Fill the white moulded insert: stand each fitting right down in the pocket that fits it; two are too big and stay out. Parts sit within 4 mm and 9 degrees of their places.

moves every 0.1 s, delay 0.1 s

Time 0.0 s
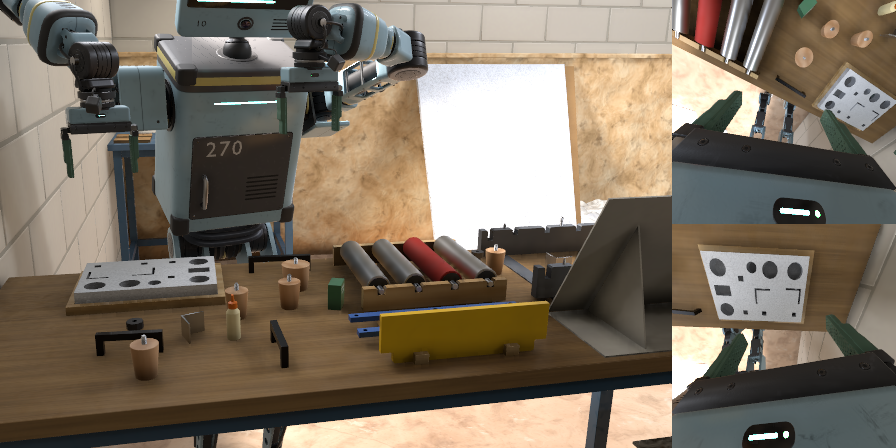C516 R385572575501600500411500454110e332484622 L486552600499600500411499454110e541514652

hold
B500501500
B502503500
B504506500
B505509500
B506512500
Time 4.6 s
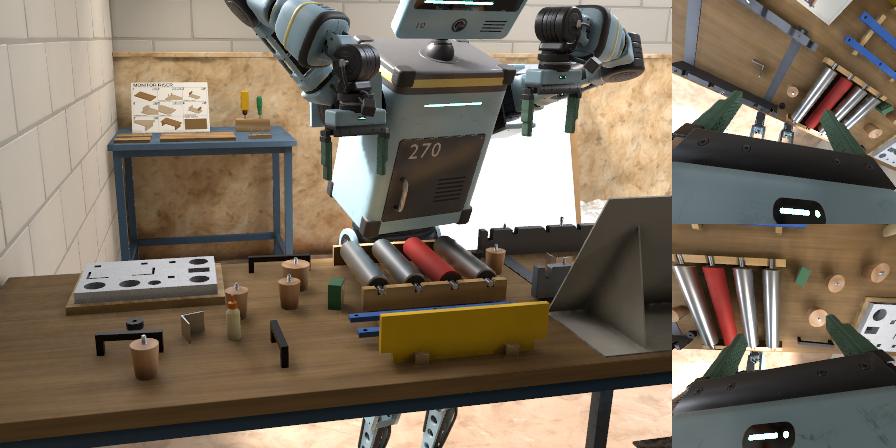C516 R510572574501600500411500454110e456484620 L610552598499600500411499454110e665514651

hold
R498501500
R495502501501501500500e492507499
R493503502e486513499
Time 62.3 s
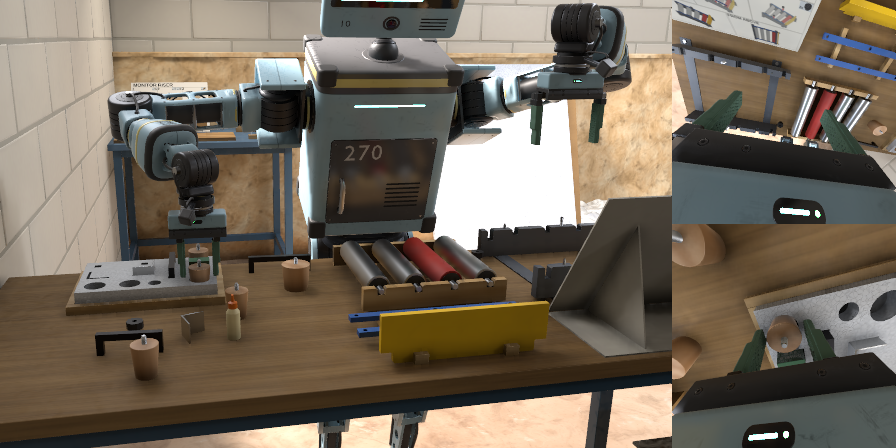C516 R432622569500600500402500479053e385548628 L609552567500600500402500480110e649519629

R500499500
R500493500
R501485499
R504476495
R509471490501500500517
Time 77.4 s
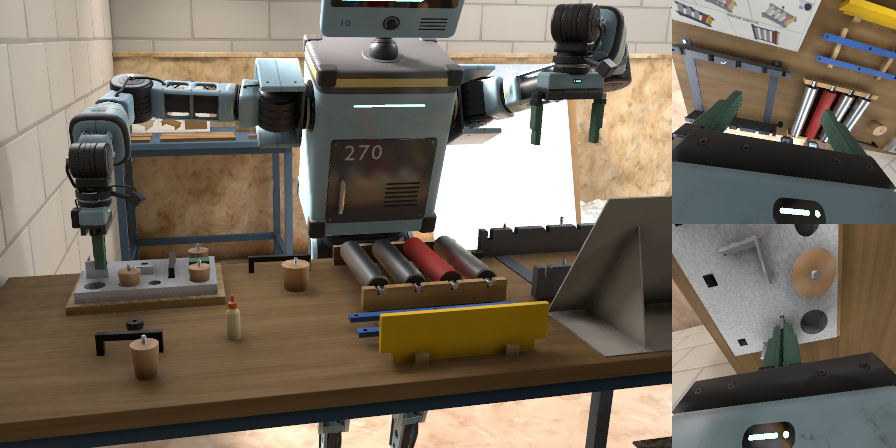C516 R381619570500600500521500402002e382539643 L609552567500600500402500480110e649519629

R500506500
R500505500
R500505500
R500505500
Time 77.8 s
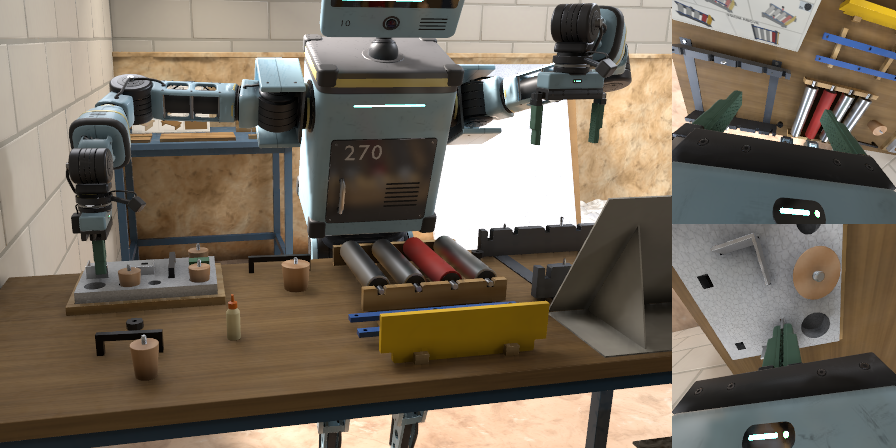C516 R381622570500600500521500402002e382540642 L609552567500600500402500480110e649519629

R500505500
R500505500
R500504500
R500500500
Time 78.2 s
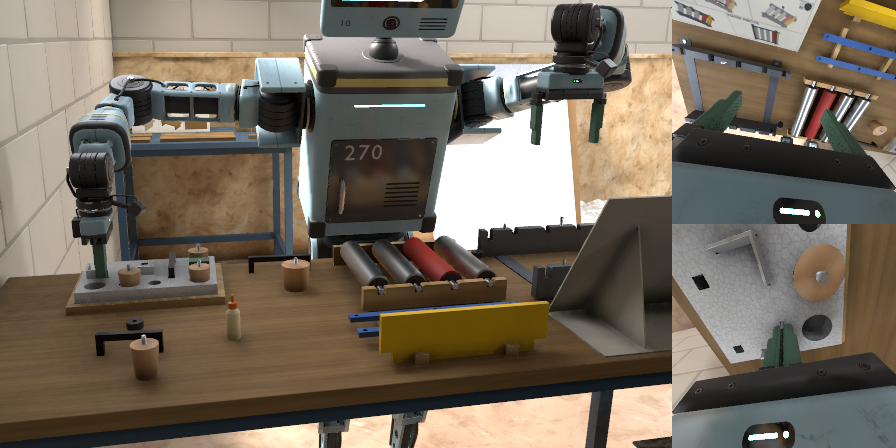C516 R381623570500600500521500402002e382540642 L609552567500600500402500480110e649519629

hold
hold
hold
hold
hold
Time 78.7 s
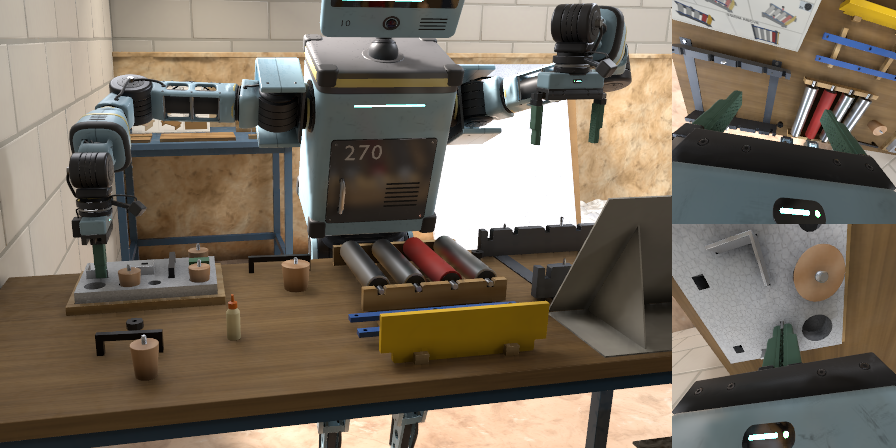C516 R381623570500600500521500402002e382540642 L609552567500600500402500480110e649519629

R500500500500500500511
hold
hold
hold
R500496500
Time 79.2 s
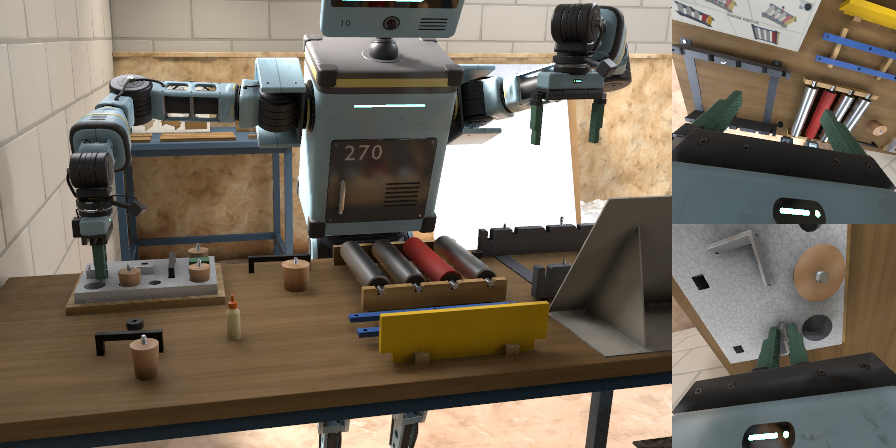C516 R381623570500600500521500402013e382540642 L609552567500600500402500480110e649519629

R501486500
R505475497
R514468491
R527468482500500500537
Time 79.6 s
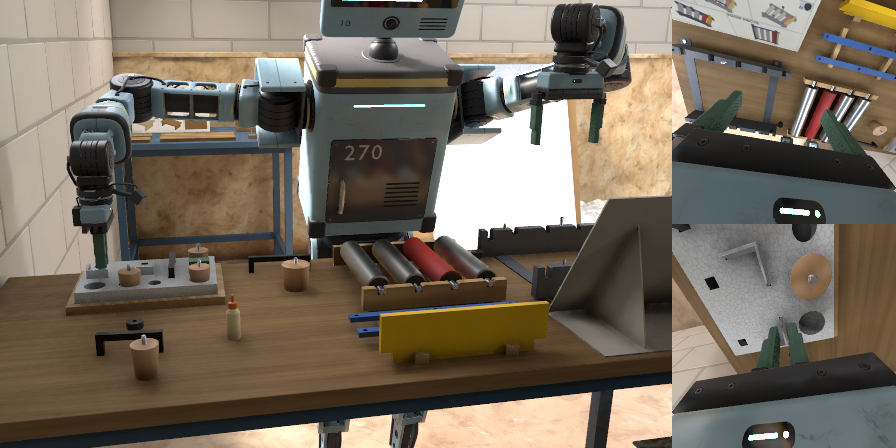C516 R383616569500600500521500402013e382539643 L609552567500600500402500480110e649519629

R541477473
R550486466
R554494463
R555498462
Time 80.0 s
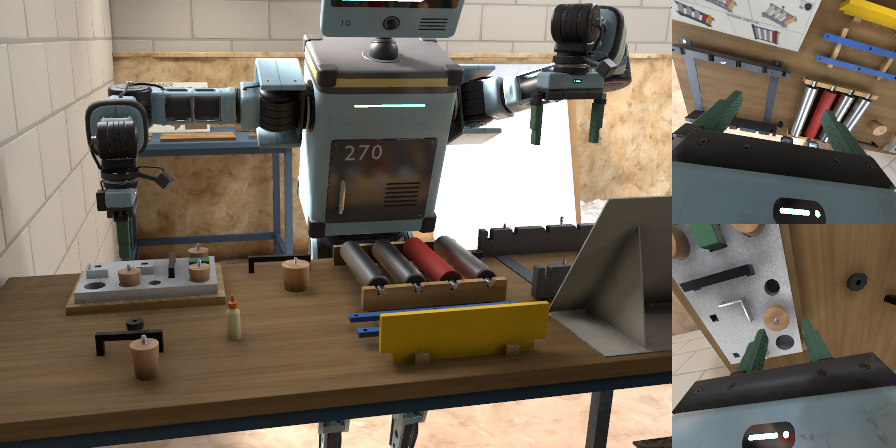C516 R402607557500600500521500402050e384543634 L609552567500600500402500480110e649519629

R555500463
R555500463e525517451
R555500463e530514451
R554500463e534512452
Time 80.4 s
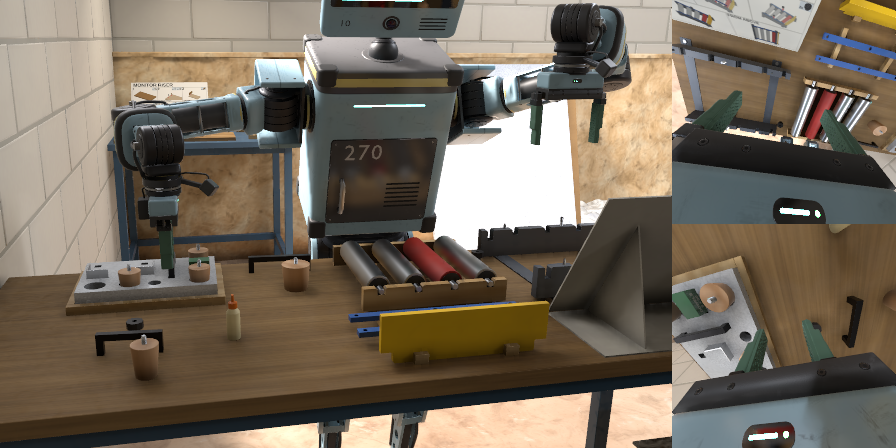C516 R426607540500600500521500402050e392552613 L609552567500600500402500480110e649519629

R553502465500500500500
R547503469
R539504474
R529508481
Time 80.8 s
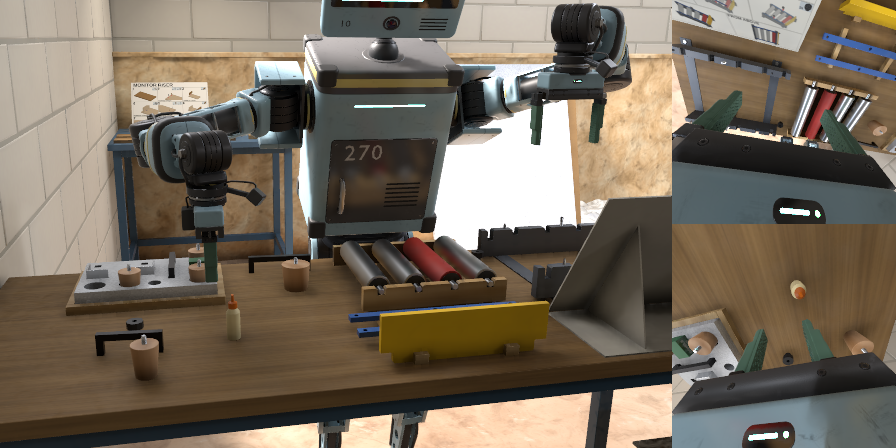C516 R448608526500600500521500402050e408557594 L609552567500600500402500480110e649519629

R516511489
R507510495
R502506499
R500502500
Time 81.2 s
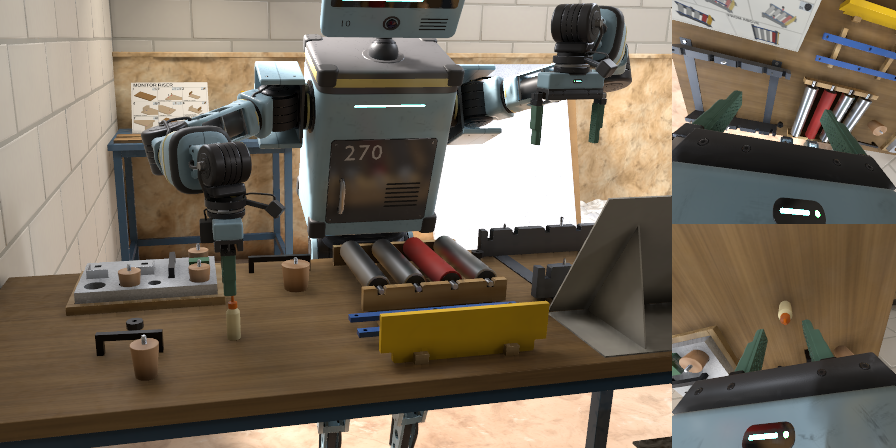C516 R454612522500600500521500402050e416559588 L609552567500600500402500480110e649519629

hold
hold
hold
R503509499
R505518498
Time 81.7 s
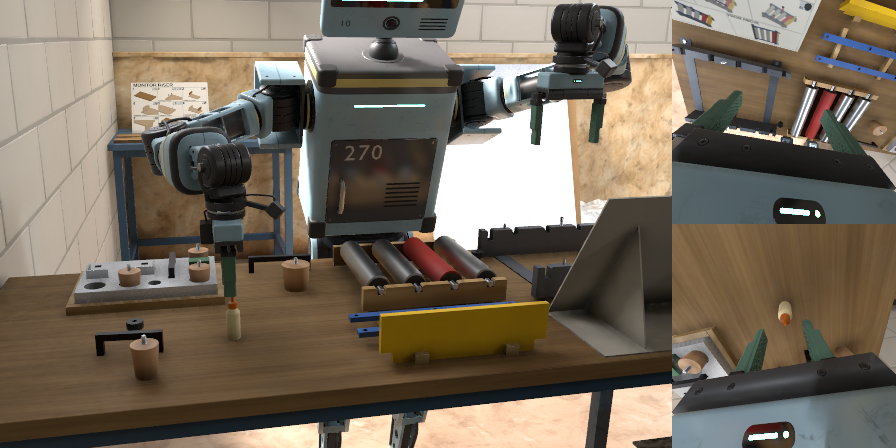C516 R454612521500600500521500402050e416559588 L609552567500600500402500480110e649519629

R504526499
R501528499
R500523499
R500516500
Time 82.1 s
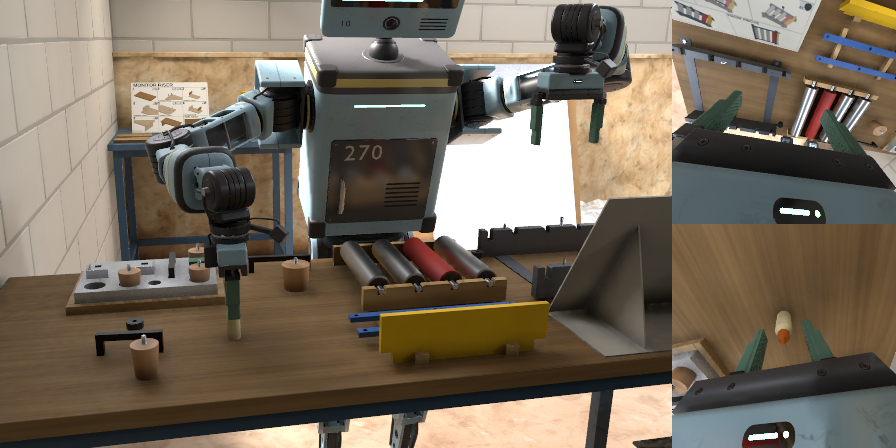C516 R456623521500600500521500402050e417564588 L609552567500600500402500480110e649519629

R501508501
hold
R500500499
R500500500500500500468
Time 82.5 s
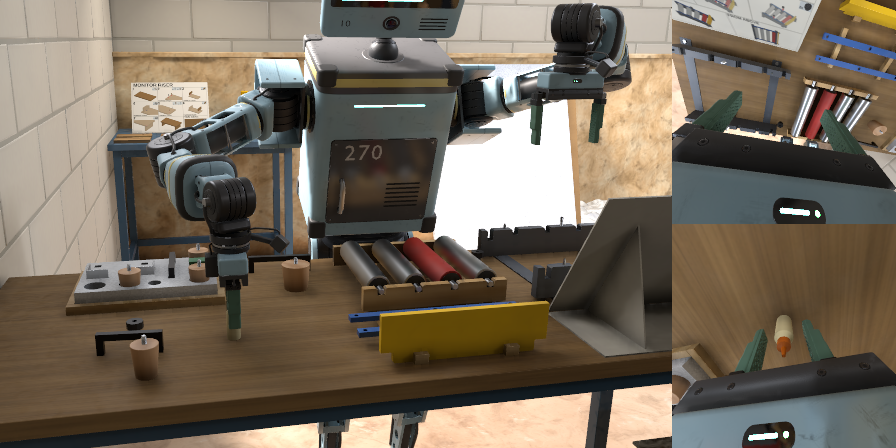C516 R456626521500600500521500402050e418565588 L609552567500600500402500480110e649519629

R500500500
hold
hold
hold
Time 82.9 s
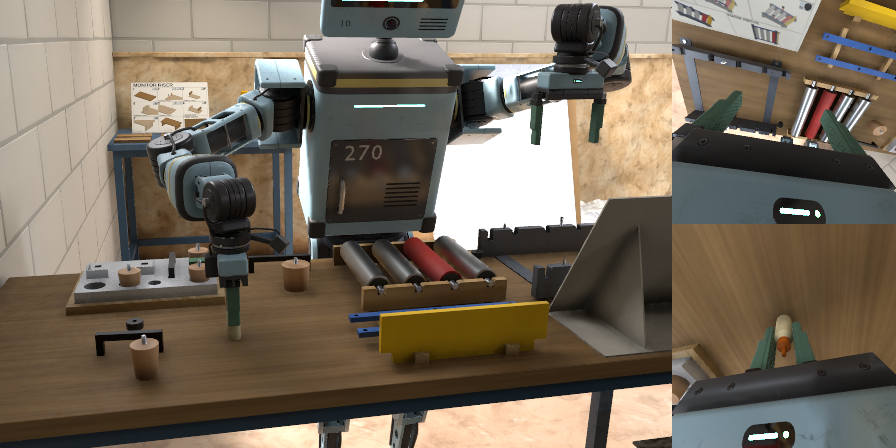C516 R456626521500600500521500402023e418565588 L609552567500600500402500480110e649519629

hold
R500500500500500500494
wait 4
R500490500
R498480502
R492472508e487485505
R483470516
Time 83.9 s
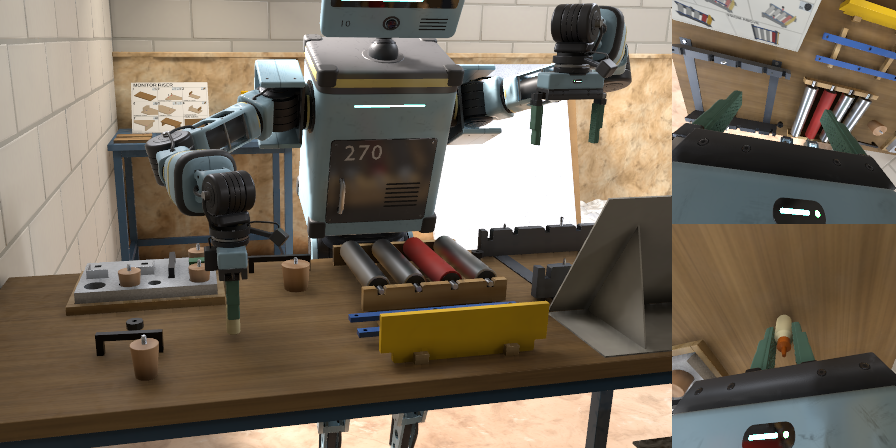C516 R455622521500600500521500402023e417564588 L609552567500600500402500480110e649519629

R471474527
R462483536
R457492541
R455497542
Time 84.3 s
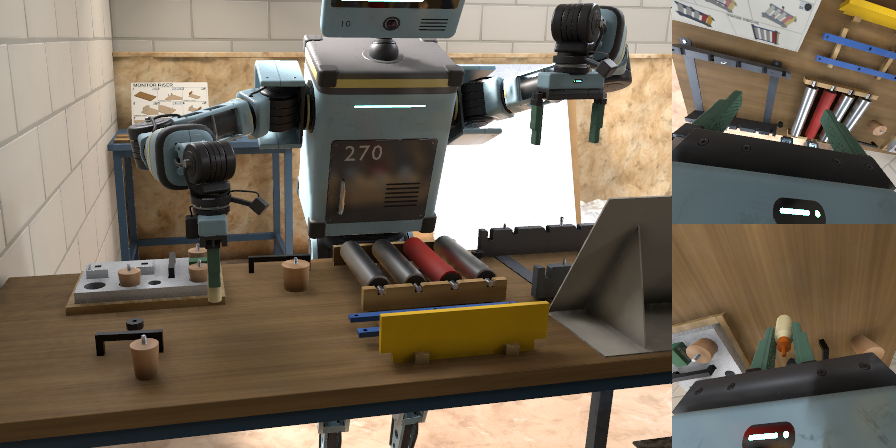C516 R444611532500600499521499402023e404558598 L609552567500600500402500480110e649519629

R455499542
R456500541
R459501538
R465502533
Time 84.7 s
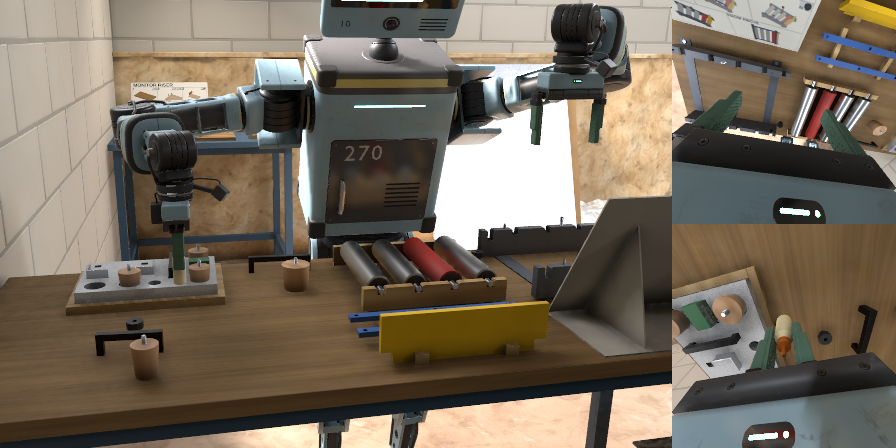C516 R424610550500600500521500402023e389551619 L609552567500600500402500480110e649519629

R472503527
R479504520
R487507512
R494509505
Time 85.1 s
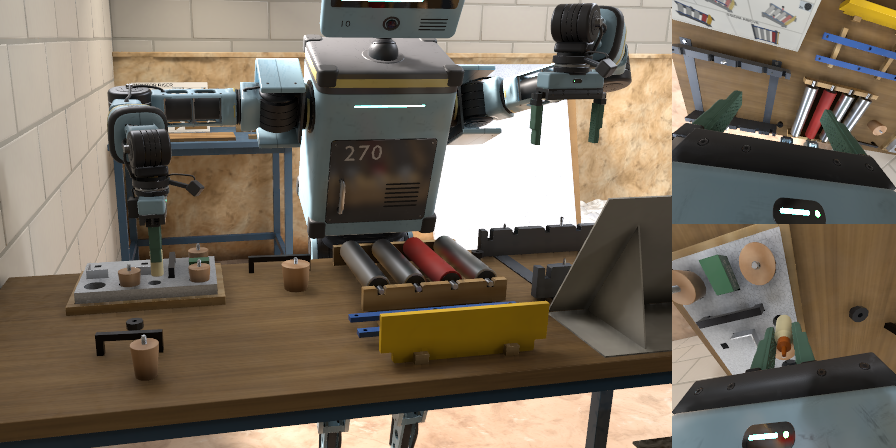C516 R412612563500600500521500402023e384544633 L609552567500600500402500480110e649519629

R498506501
hold
R500500500
hold
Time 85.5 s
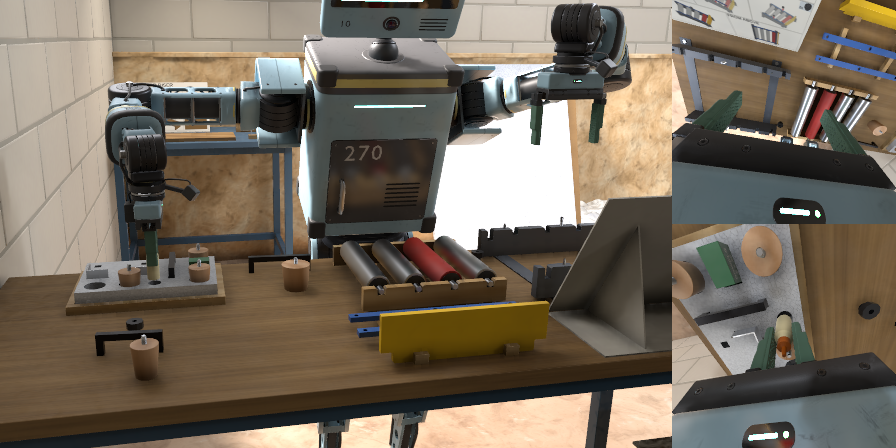C516 R410614564500600500521500402023e383543634 L609552567500600500402500480110e649519629

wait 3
R501501500
R502503499
R502505499
R501505500
R500505500
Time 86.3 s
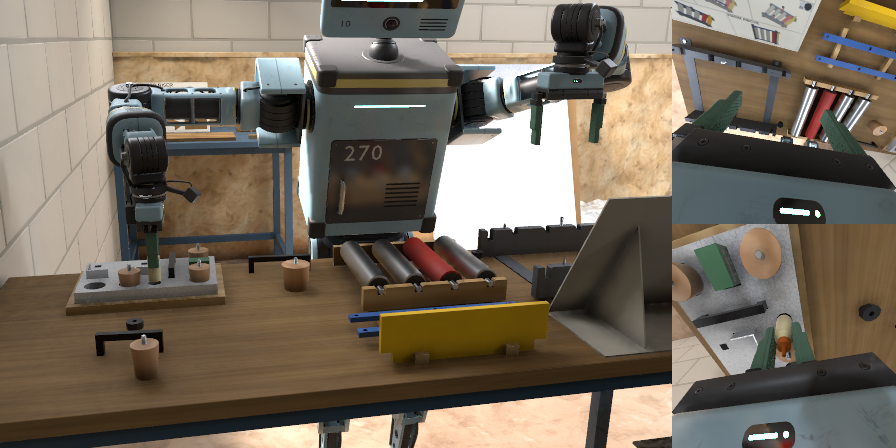C516 R411615564500600500521500402023e384543634 L609552567500600500402500480110e649519629

R500505500
R500505500
R500505500
R500505500
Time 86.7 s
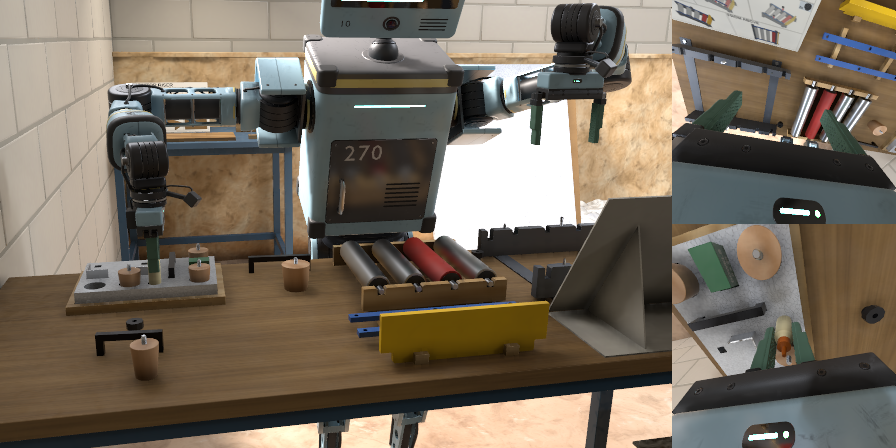C516 R411617564500600500521500402023e384544634 L609552567500600500402500480110e649519629

R500505500
R500505500
R500505500
R500505500
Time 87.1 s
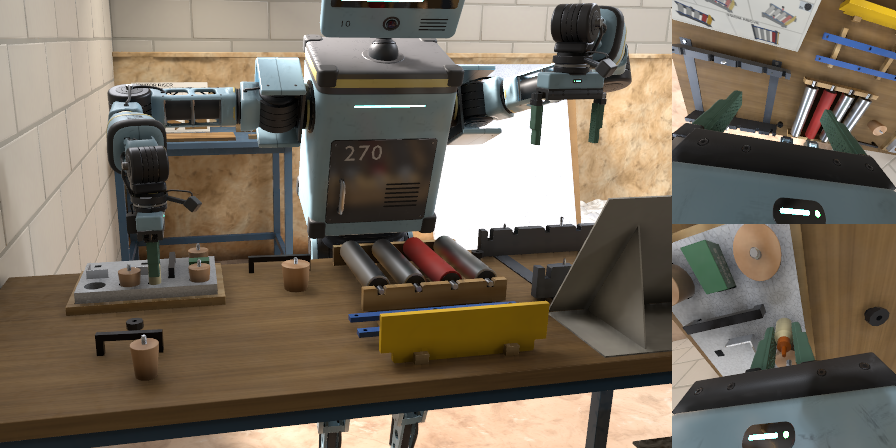C516 R411620564500600500521500402023e384544633 L609552567500600500402500480110e649519629

R500505500
R500506500
R500506500
R500505500
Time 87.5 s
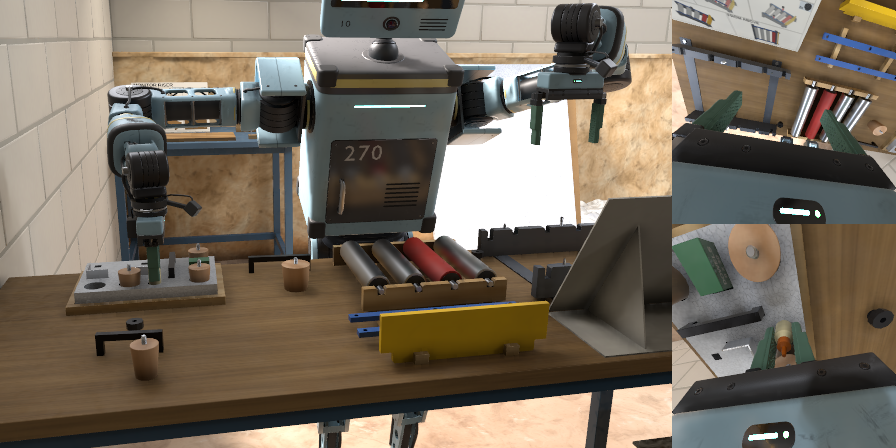C516 R411622564500600500521500402023e384545633 L609552567500600500402500480110e649519629

R500505500
R500505500
R500500500
hold
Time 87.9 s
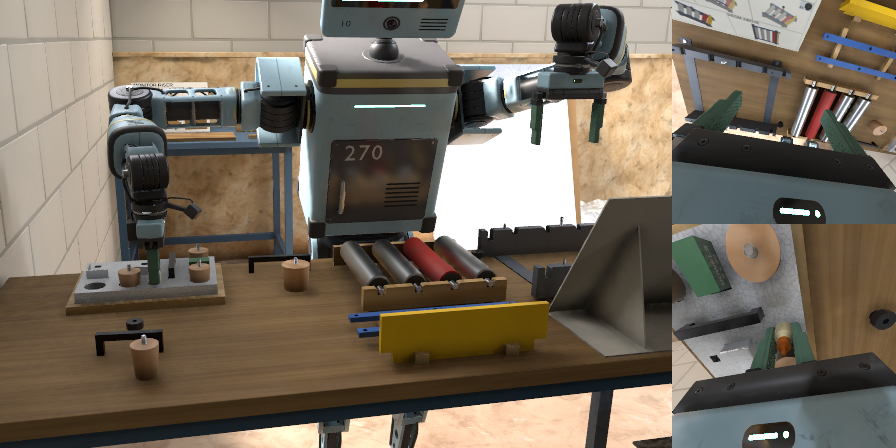C516 R410623564500600500521500402023e384545632 L609552567500600500402500480110e649519629

hold
hold
hold
hold
R501500500500500500510
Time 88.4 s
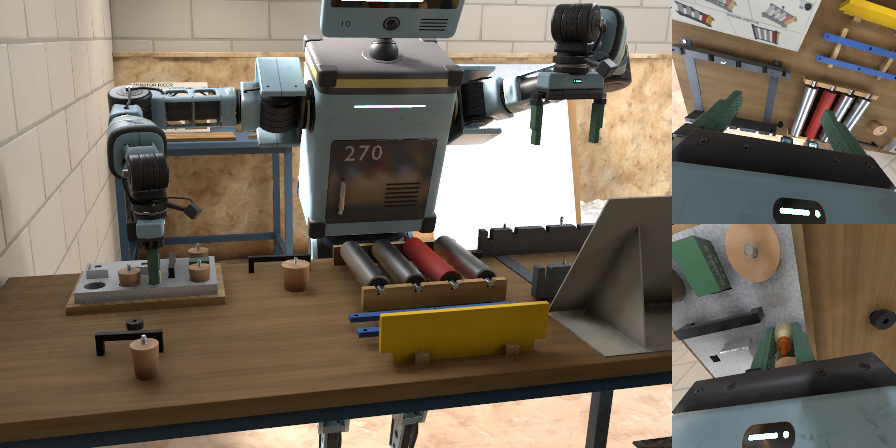C516 R410623564500600500521500402023e384545632 L609552567500600500402500480110e649519629

hold
hold
hold
R500498500
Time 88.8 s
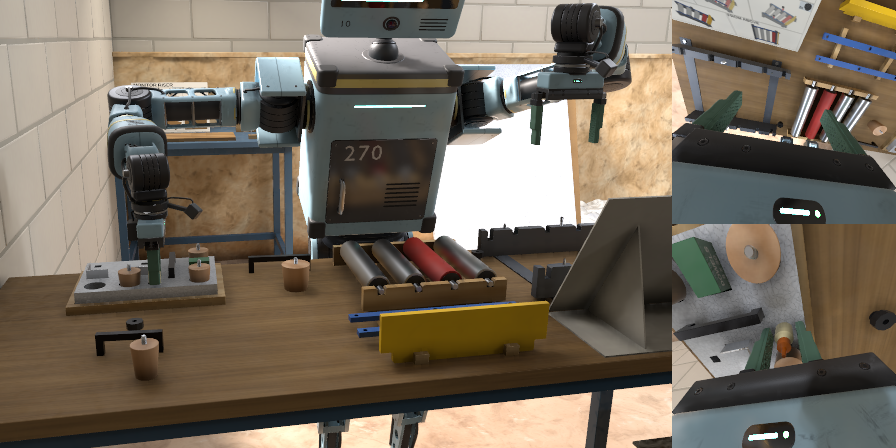C516 R411623564500600500521500402033e384545632 L609552567500600500402500480110e649519629

R500489500
R499478500
R499467500499503500500
R500461496498507500533
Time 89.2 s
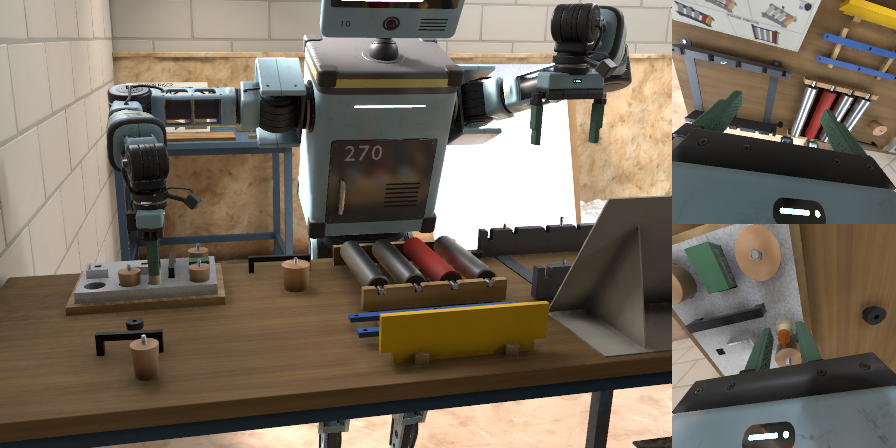C516 R411616564500600500520500402033e384544633 L609552567500600500402500480110e649519629

R503466486497511499500
R505478474497516499500
R508489458495523497500
R510497445493529496500
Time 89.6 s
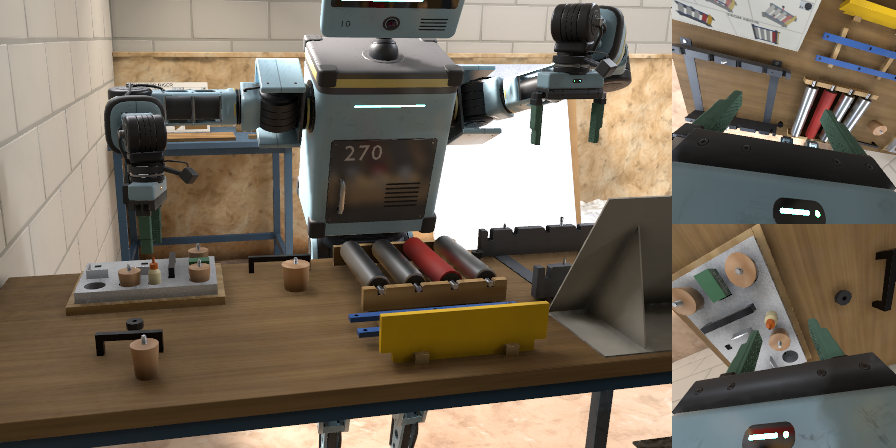C516 R412604555501600495500495400066e384544632 L609552567500600500402500480110e649519629

R512500438492535494500
R513500436491539492500
R512499436491540491500e523514461
R512499436491539490500
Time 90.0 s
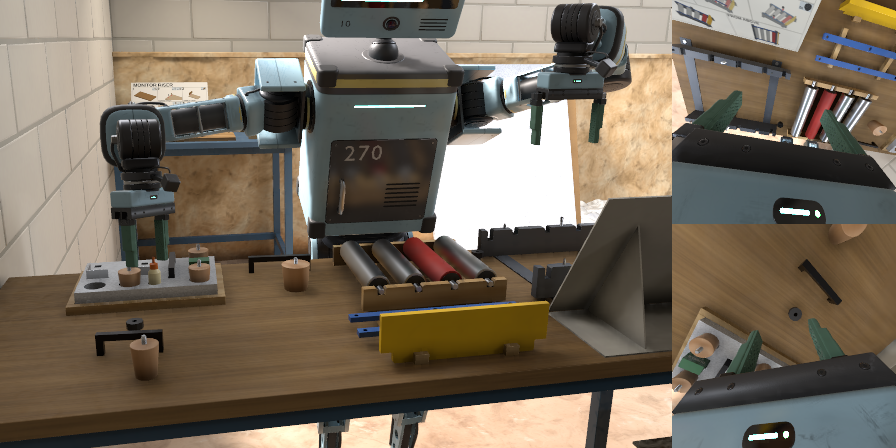C516 R417603528505598481448487416066e391553615 L609552567500600500402500480110e649519629

R512499434491538488500
R512501436492536488500
R511501440494530489500
R510503448495524490500
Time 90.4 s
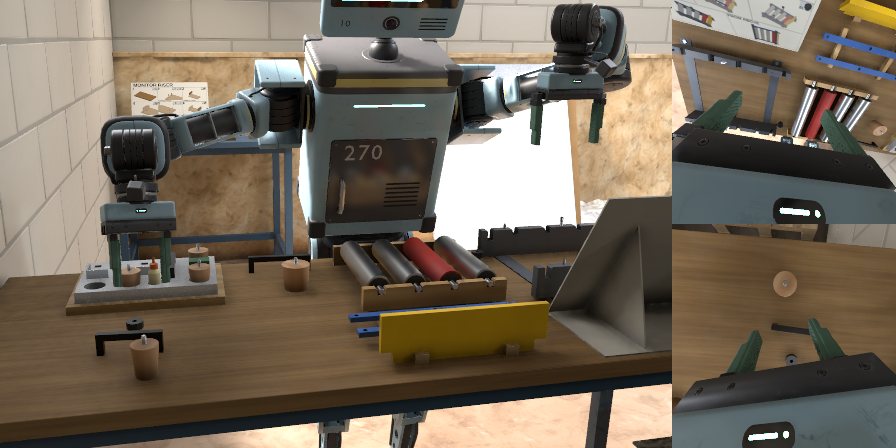C516 R423603501508594467410492457066e405558597 L609552567500600500402500480110e649519629

R507510461496517493500
R504517475497511496500
R502519487498506498500
R500516495
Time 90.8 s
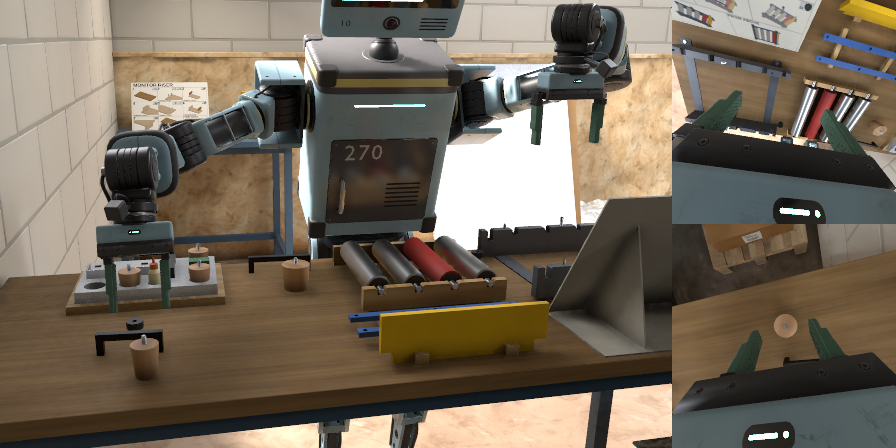C516 R425608486509592461402500479066e420559585 L609552567500600500402500480110e649519629

R499509499
hold
hold
hold
hold
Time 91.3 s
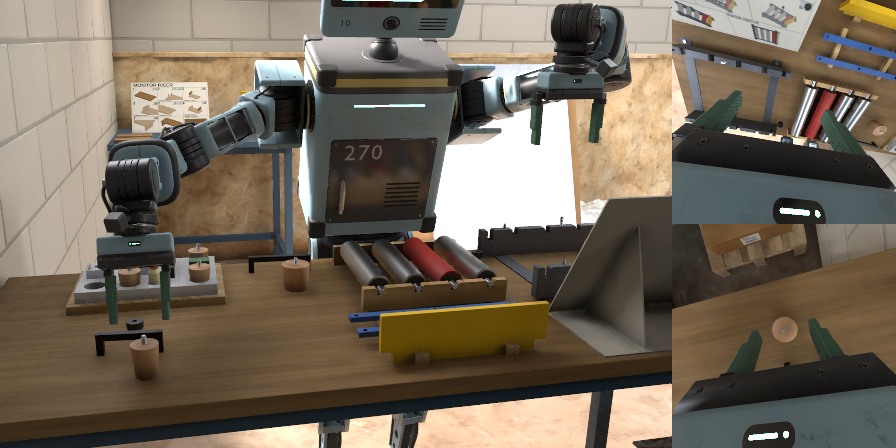C516 R425611486508592461402500479066e422561584 L609552567500600500402500480110e649519629

R501508498
R503516496
R503522497
R501524499
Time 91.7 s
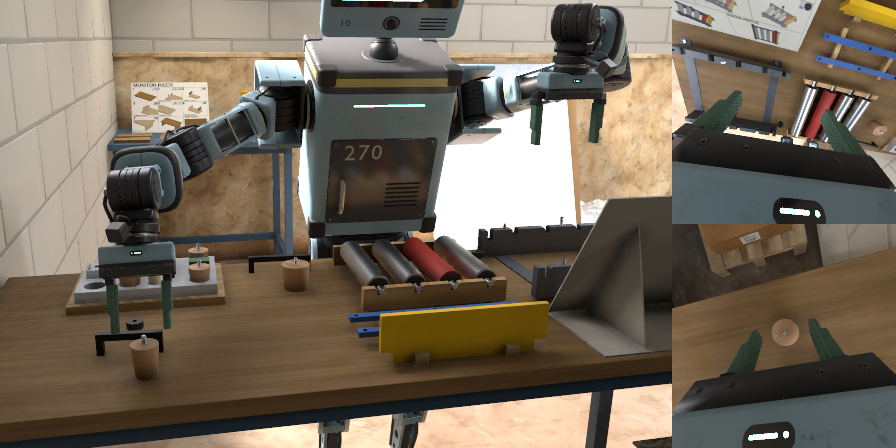C516 R426616485508591461402500479066e424562584 L609552567500600500402500480110e649519629

R500521500
R500513499
R500507500
R500502500
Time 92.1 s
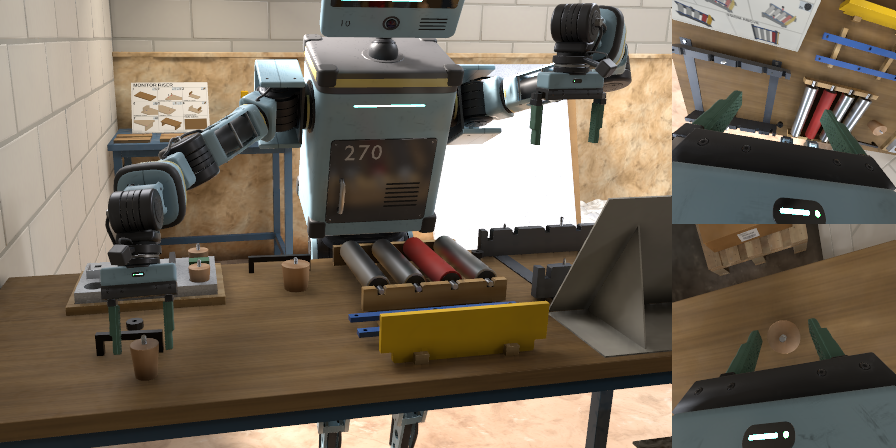C516 R426623485508592461402500479066e427565583 L609552567500600500402500480110e649519629

hold
R500500500500500500472
hold
R500500500
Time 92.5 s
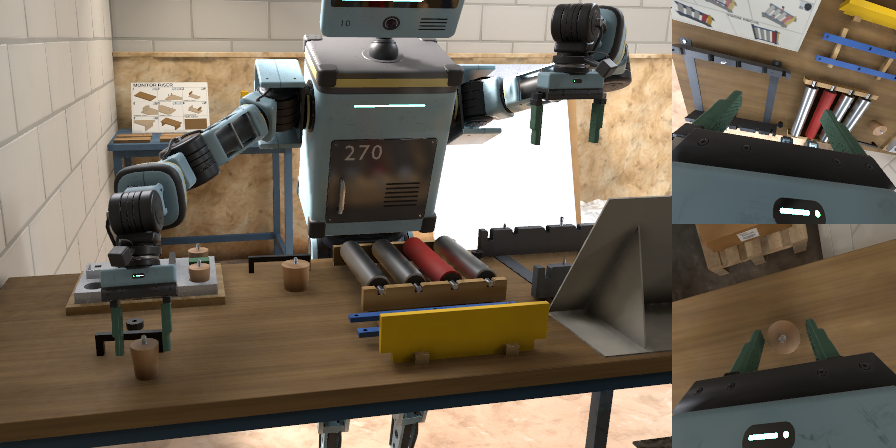C516 R426624485508592461402500479052e427566583 L609552567500600500402500480110e649519629

hold
hold
hold
R500489501500500500494
R498478503e486490505
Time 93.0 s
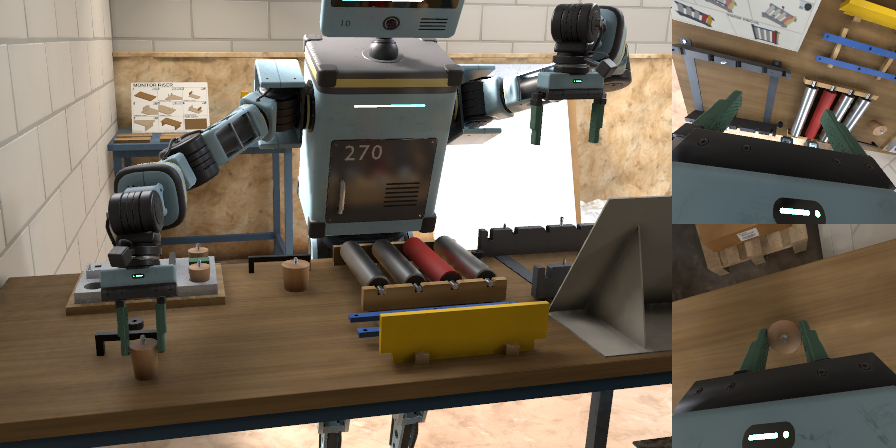C516 R426623485508592461402500479042e427566583 L609552567500600500402500480110e649519629

R491471513500503500500
R484470525501506500500
R477476538501510500500
R472486547502513500500
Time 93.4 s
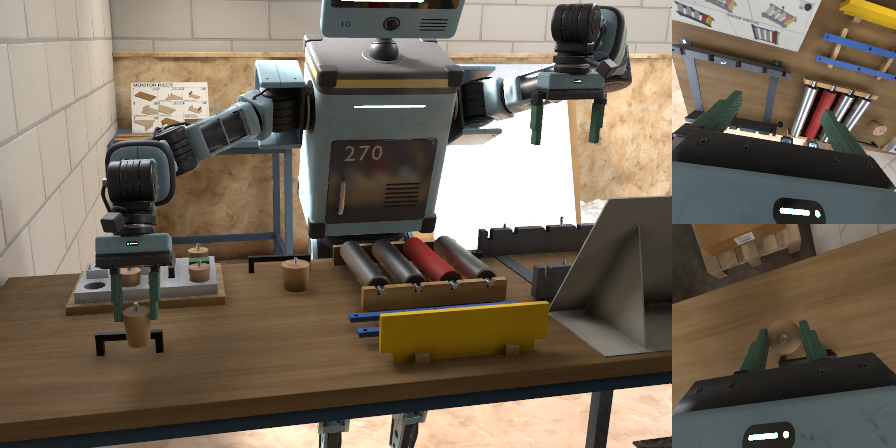C516 R422611492506592460401500485042e415562589 L609552567500600500402500480110e649519629

R468494553502516500500
R466497555502519500500
R464499558502521500500
R464500558501522500500
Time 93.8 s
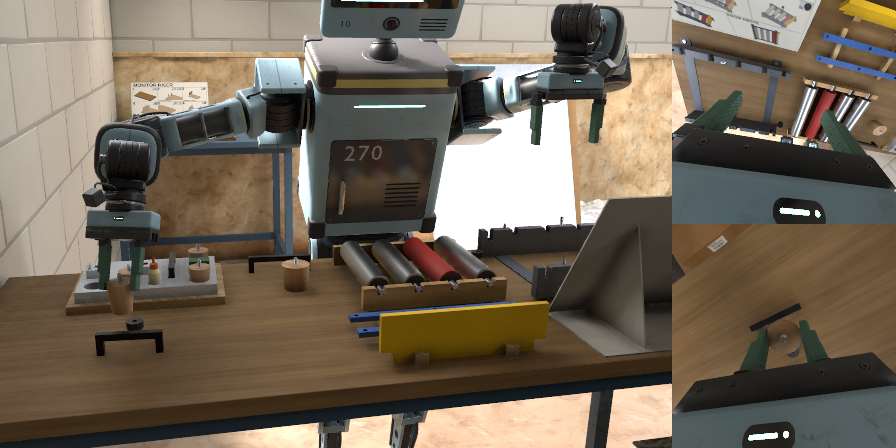C516 R408608515496592462401500511042e396558609 L609552567500600500402500480110e649519629

R465500557500522500500
R466500556499520501500
R468501554499518501500
R471501550499515500500e492468542
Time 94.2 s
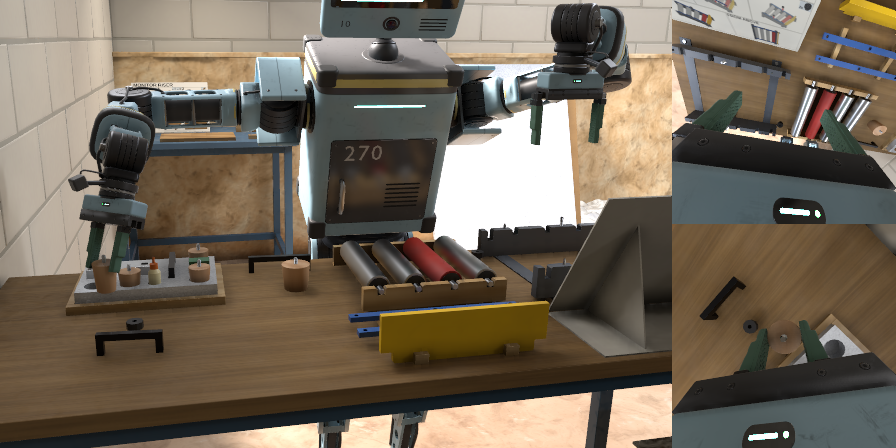C516 R393608540483592464409499541042e384545630 L609552567500600500402500480110e649519629

R476502540499510500500
R481503531500507500500
R488506520
R493508510500501500500
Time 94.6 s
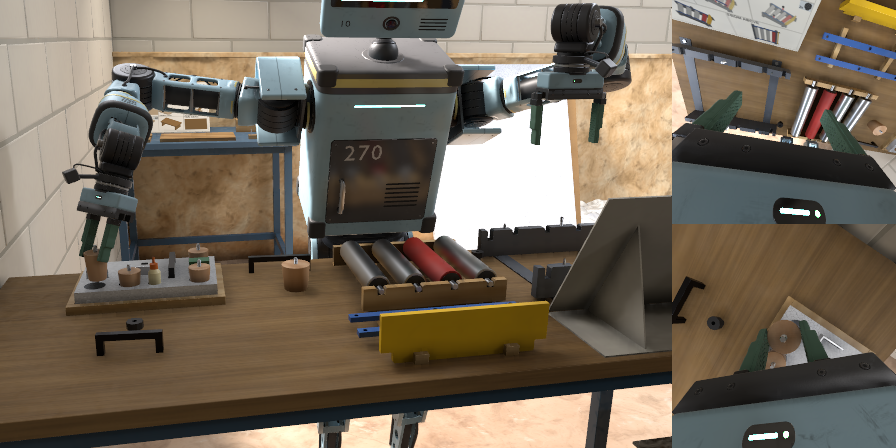C516 R383609556478592466416500554042e382534645 L609552567500600500402500480110e649519629

R497507504
hold
hold
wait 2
R500501499
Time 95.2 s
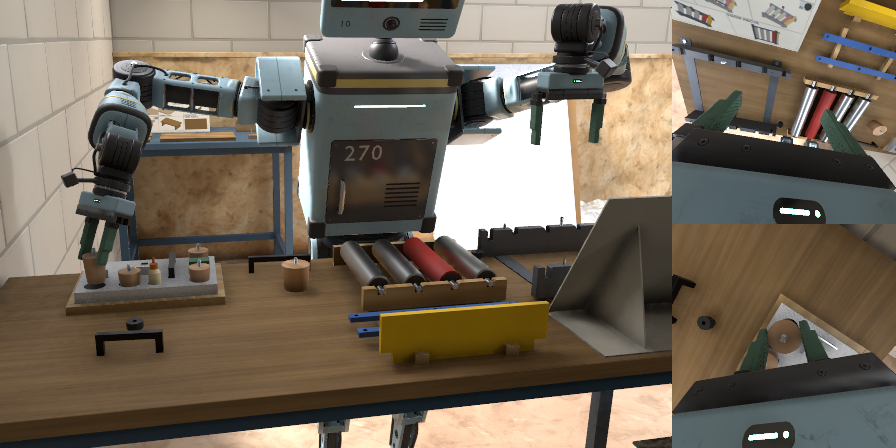C516 R382612558479592466416500554042e382532647 L609552567500600500402500480110e649519629

R499502499
R499508500
R499513500
R500514500
